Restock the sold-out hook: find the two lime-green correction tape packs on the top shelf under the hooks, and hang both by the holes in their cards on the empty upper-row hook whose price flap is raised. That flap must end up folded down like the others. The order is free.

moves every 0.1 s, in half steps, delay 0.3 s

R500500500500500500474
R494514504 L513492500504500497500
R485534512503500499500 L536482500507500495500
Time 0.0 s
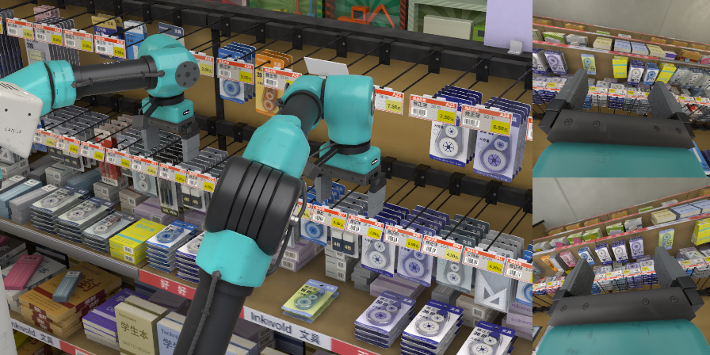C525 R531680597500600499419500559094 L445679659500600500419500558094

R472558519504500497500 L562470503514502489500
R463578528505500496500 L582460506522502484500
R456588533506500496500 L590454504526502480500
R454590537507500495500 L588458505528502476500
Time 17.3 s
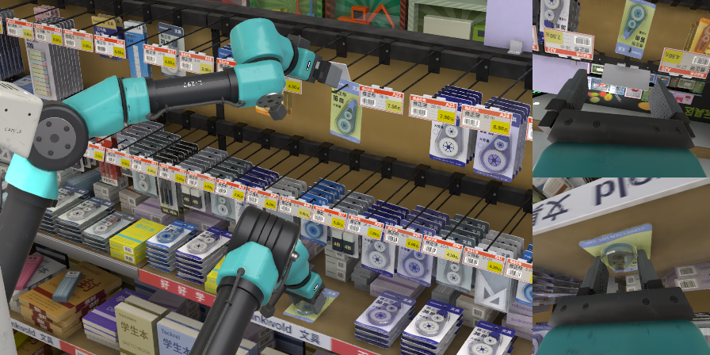C525 R516788678527589536421500561046 L519639662556550566424500565094

R485464477
R489478483
hold
hold
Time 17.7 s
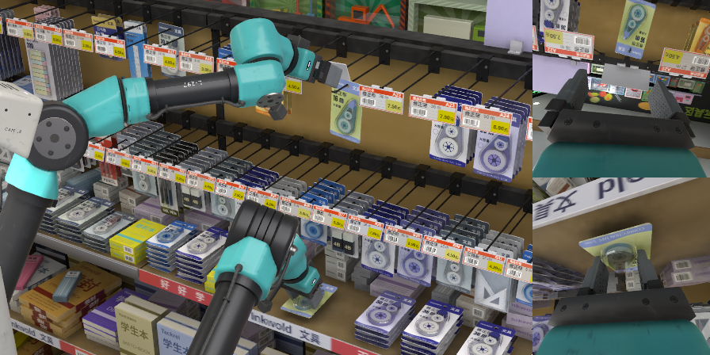C525 R514782676527589536421500561046 L519639662556550566424500565094

R500500500
R497498496
R489494481
R479486462501500498500
R468472445505502496500
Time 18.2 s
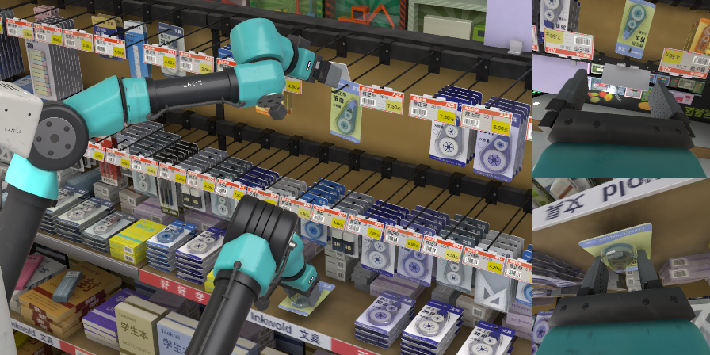C525 R513780674527589536421500561046 L519639662556550566424500565094

R461458432510502494500
R461444431518502491500
R468434436523502487500
R475424444526502484500
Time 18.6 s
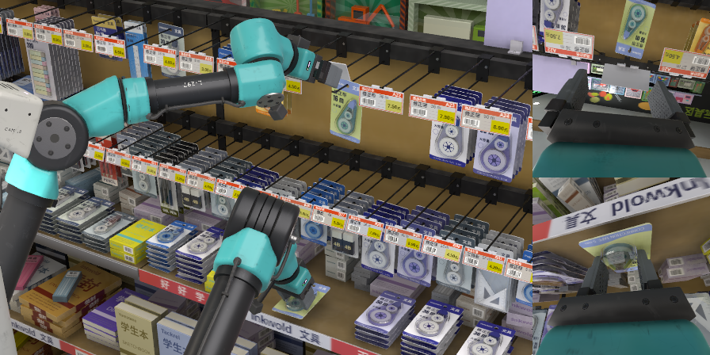C525 R509777667529588537421500561046 L519639662556550566424500565094

R483420455529502483500
R489418465532504482500
R493420474532504482500
R498424483530504482500
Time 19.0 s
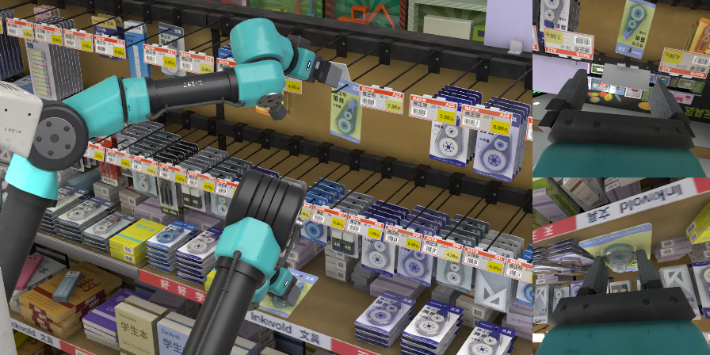C525 R501763653538578550422498563046 L519639662556550566424500565094

R501424489531504480500
R505424494531504480500
R508424497531504480500
R511424501532504482500
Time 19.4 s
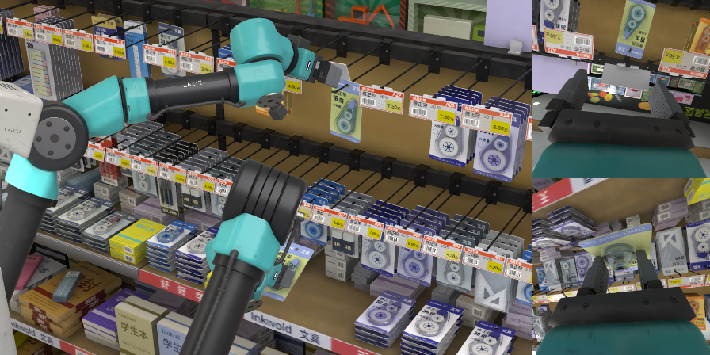C525 R499745647549559564423494564046 L519639662556550566424500565094

R513420505532504481500
R516418508531504480500
R518414514531504480500
R522410518530504482500
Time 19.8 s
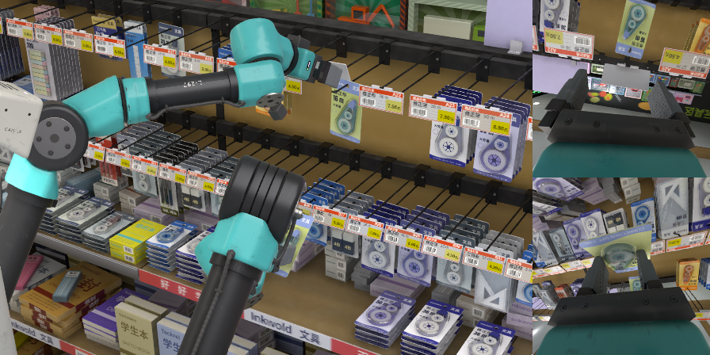C525 R501729646558535574424490564046 L519639662556550566424500565094

R527404523530504482500
R531400527529504483500
R533400533526504484500
R534406535521502486500
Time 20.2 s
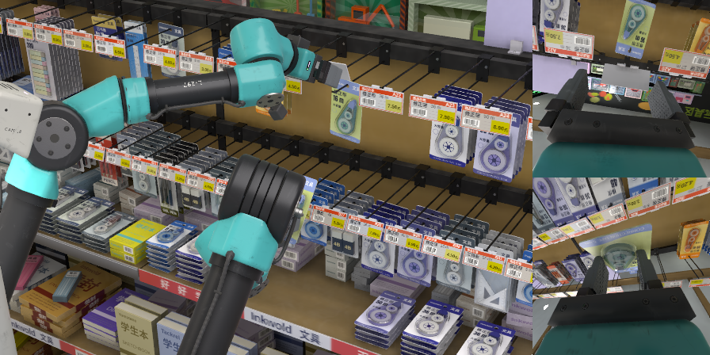C525 R505710649563510577424487564046 L519639662556550566424500565094

R535412541517502489500
R540420545
R538436549
R533458542
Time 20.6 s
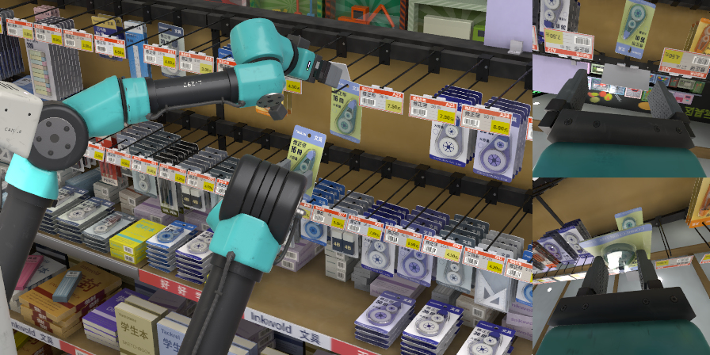C525 R512689656565488575424484563046 L519639662556550566424500565094

R524480532
R513494518
R504500506
hold
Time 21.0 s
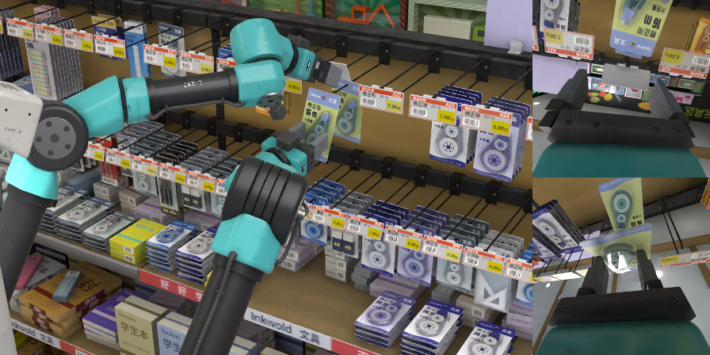C525 R520674666565483574424483563046 L519639662556550566424500565094

hold
R507502508
R511502517501500498500
R511504519
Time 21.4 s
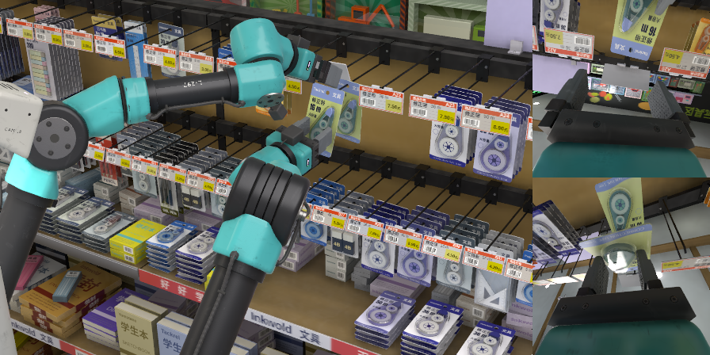C525 R521674668565483574424483563046 L519639662556550566424500565094

R508504515
R509504514
R507504513
R507506513
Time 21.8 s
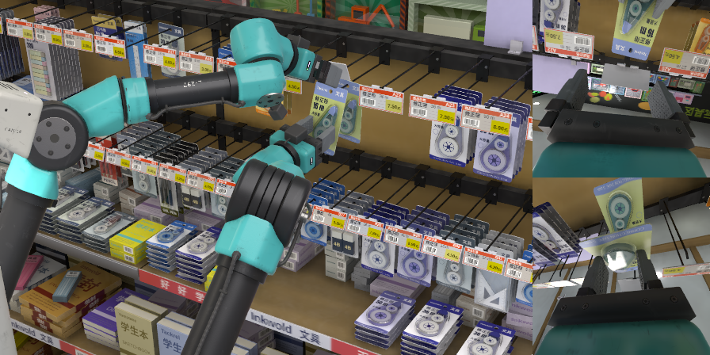C525 R523674671565482574424483563046 L519639662556550566424500565094

R508508511
R505504507
hold
hold
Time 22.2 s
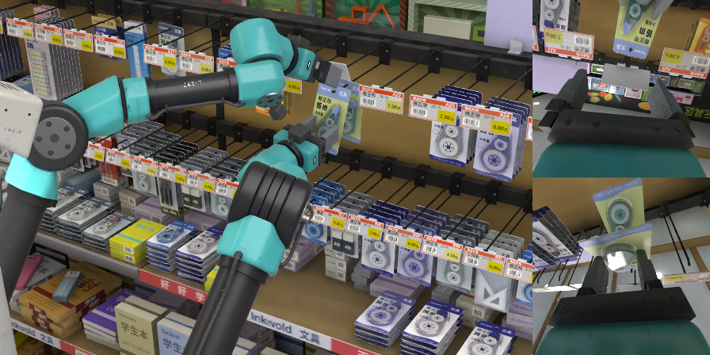C525 R525675674565482574424483563046 L519639662556550566424500565094

hold
R506502510503500499500
R514504521504500497500
R518506525506500496500
R517504524507500495500
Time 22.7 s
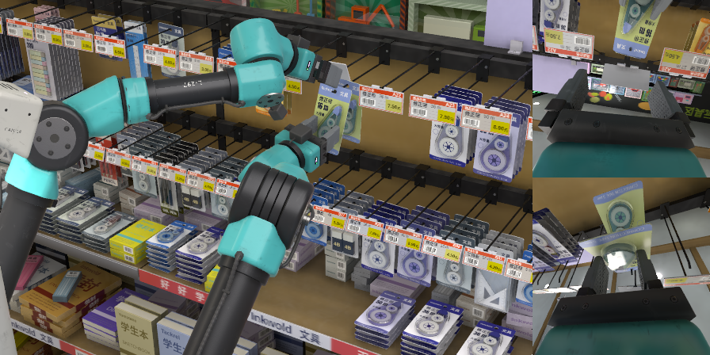C525 R526676675565482574424483563046 L519639662556550566424500565094

R513502518507500495500
R507504513504500497522
R504502506
hold
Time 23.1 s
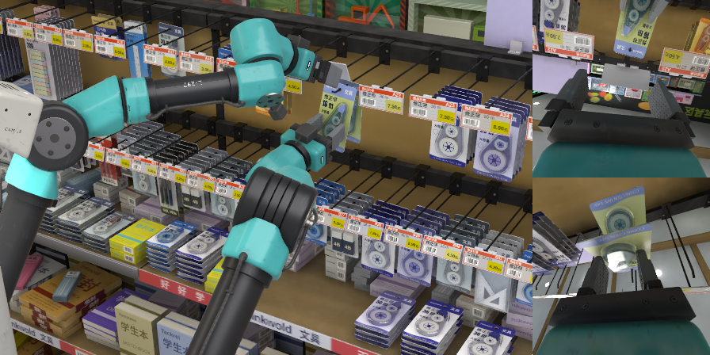C525 R529676680564477573424483562046 L519639662556550566424500565094

hold
hold
hold
hold
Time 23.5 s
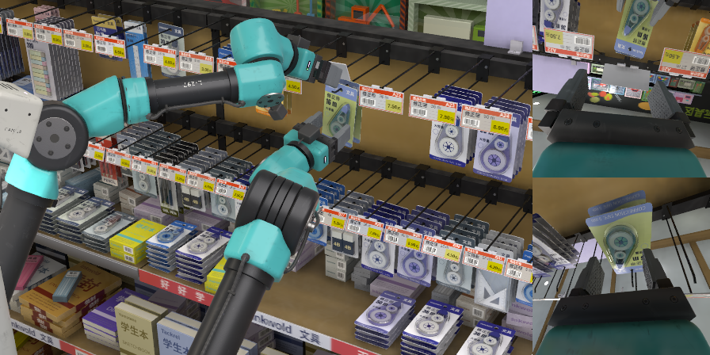C525 R530677681564475573423483562066 L519639662556550566424500565094

hold
hold
hold
hold
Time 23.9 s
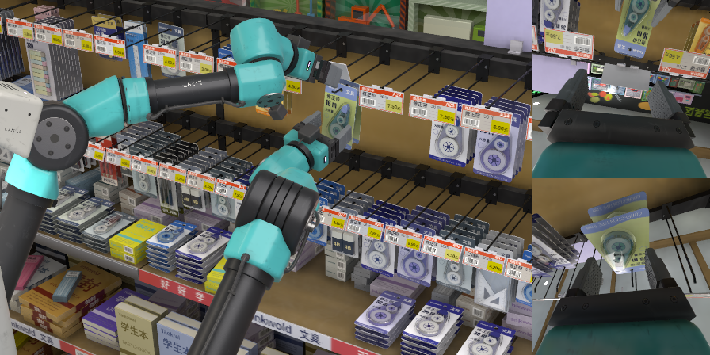C525 R530677681564476573423483562068 L519639662556550566424500565094

hold
hold
hold
hold
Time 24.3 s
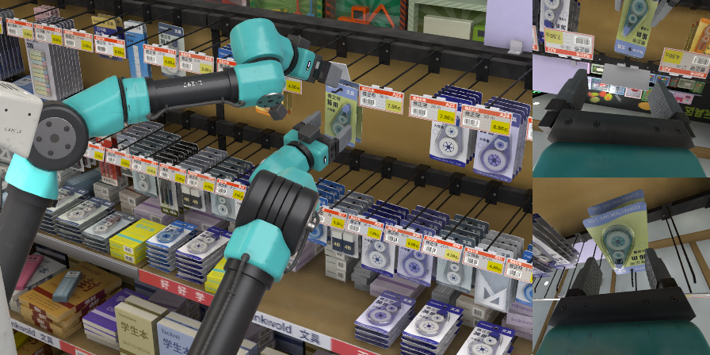C525 R530677681564476573423483562068 L519639662556550566424500565094

R489502481497500501526
R479506458495500502500 L499496502500498500486
R473514434487500504500 L503480511504494497500
R474526419478502507500 L509464522506488496463
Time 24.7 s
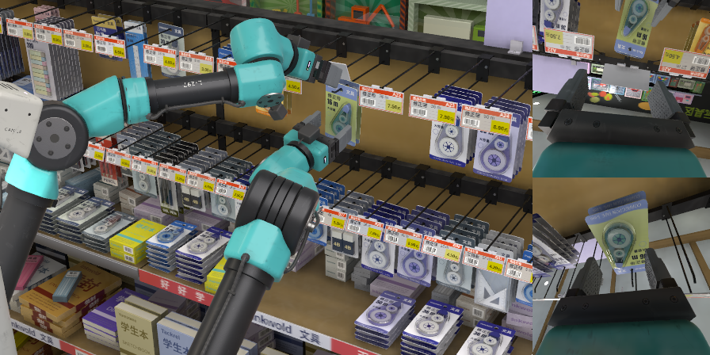C525 R530677681564476573423483562068 L519639662556550566424500565094

R485534411472504510500 L517450536509484496500
R496542412469504511500 L526446550510484494471
R506548418469502511500 L528466550507488495500
R513552421469502511500 L528488546
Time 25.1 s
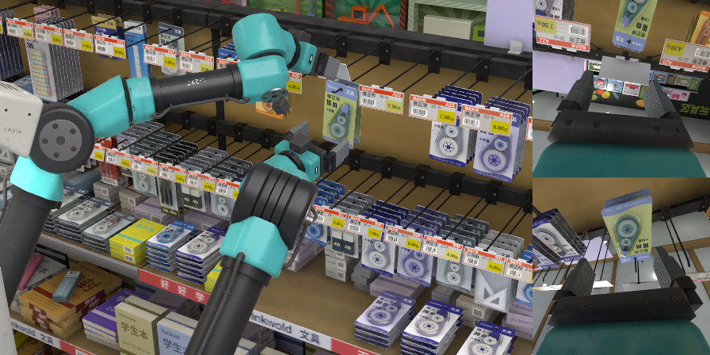C525 R525680668565484574424487564094 L519635664554548569421500561073

R521552425473502509500 L523512534
R527554426478502509500 L514530521
R525546439486502506500 L497534501
R520536456 L489534483
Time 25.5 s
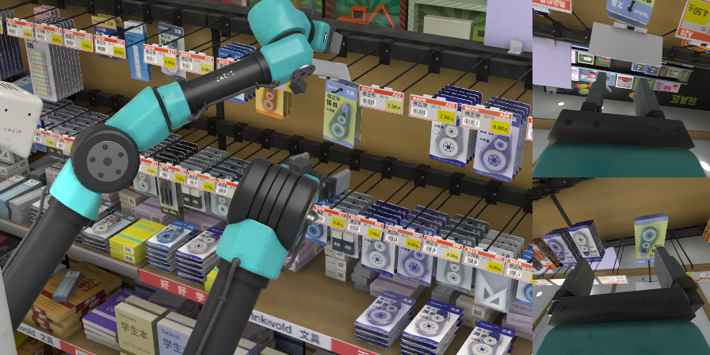C525 R525690650567506574426495567094 L525627674549543576416500555044

R513520475 L484536474
R506508492 L485542477
L488546485
L493546492
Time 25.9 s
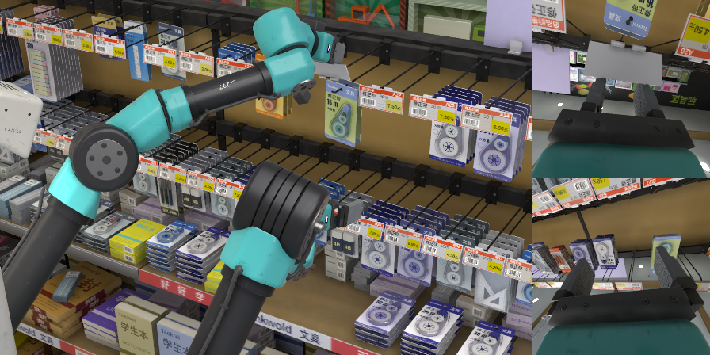C525 R530700637567517572426500568094 L525634675549542576416500554044

L497552496
L499556497
L502554501
L501546503
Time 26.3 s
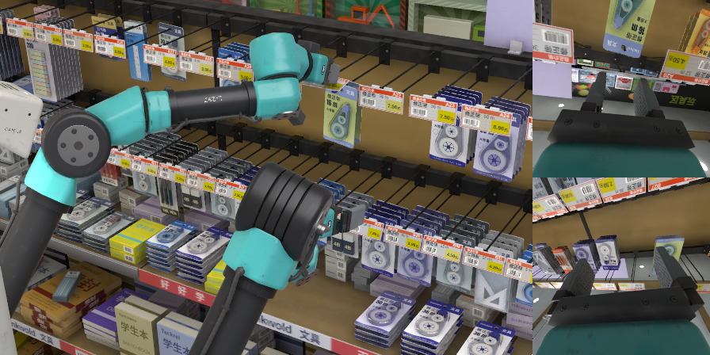C525 R530701635567517572427500568094 L523644672549542576416500554044

L504532506
L504518509
L504508509
hold
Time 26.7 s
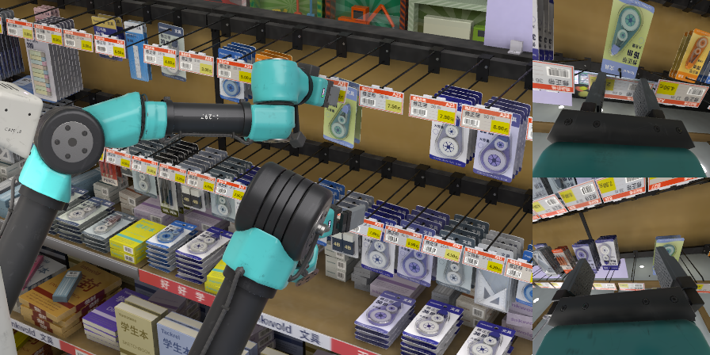C525 R530701636567517572427500568094 L523655672549542576416500554044

R500500500
hold
hold
L500502500500500500514
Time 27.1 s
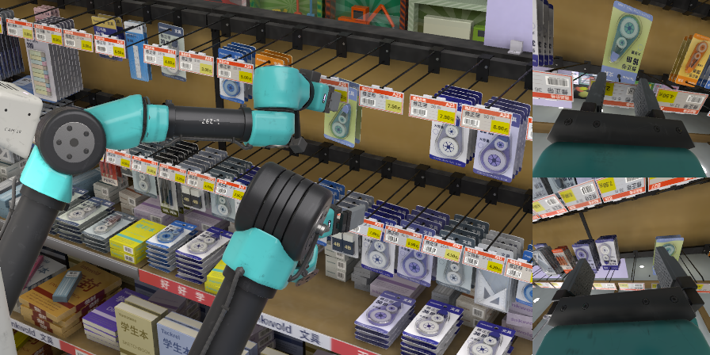C525 R530701635567517572427500568094 L524657672549542576416500555044

L489498486
L475494462500500500534
L460488439
L453488429500500500527
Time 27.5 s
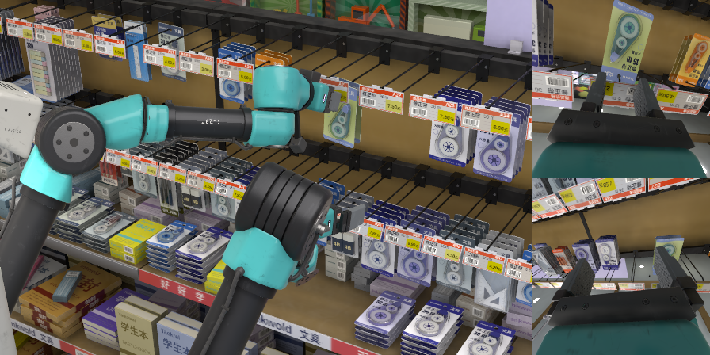C525 R530701635567517572427500568094 L524657672549542576416500555049

L460488439
L474492459
L487496477
hold
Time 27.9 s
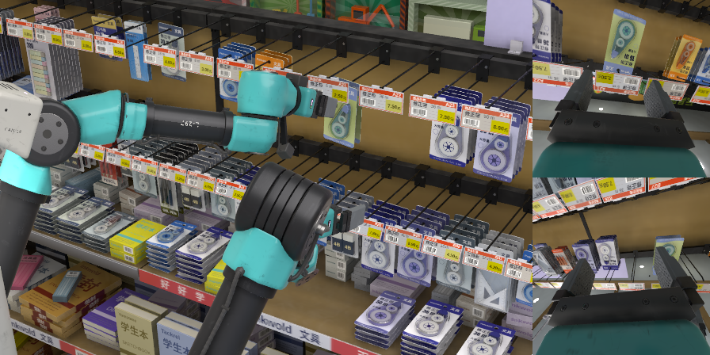C525 R530701635567517572427500568094 L516655661550542576416500555085

hold
hold
hold
hold
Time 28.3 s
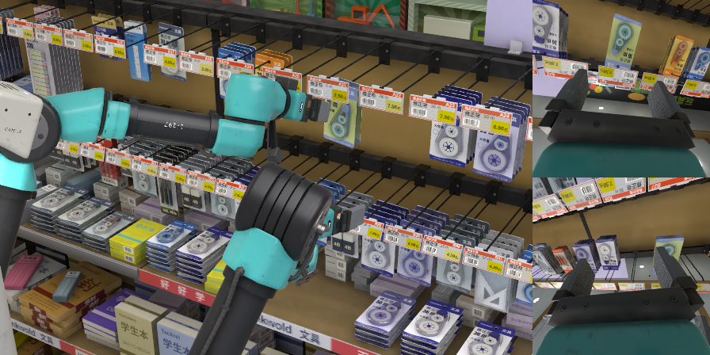C525 R530701635567517572427500568094 L512654655550542576416500555094

hold
hold
hold
hold
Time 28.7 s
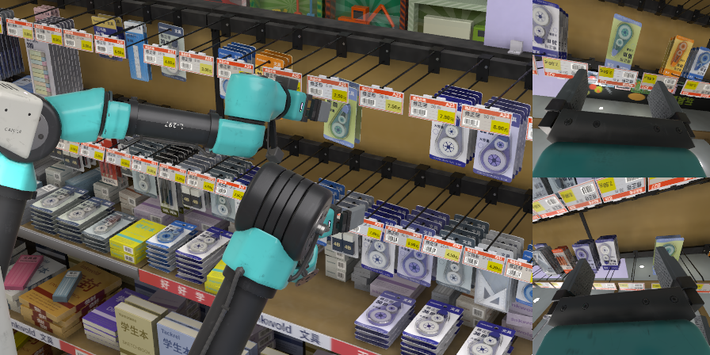C525 R530701635567517572427500568094 L512654655550542576416500555094

hold
hold
hold
hold
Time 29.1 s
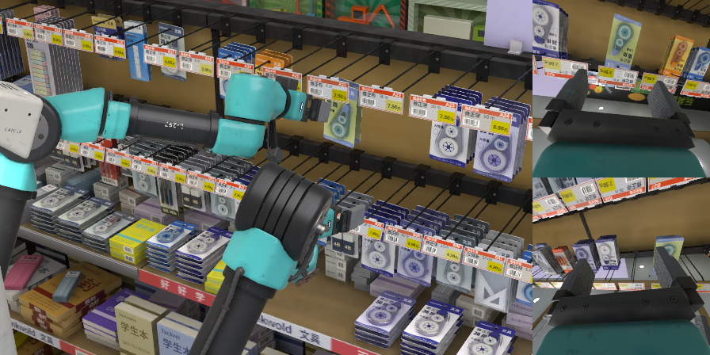C525 R530701635567517572427500568094 L512654655550542576416500555094

done
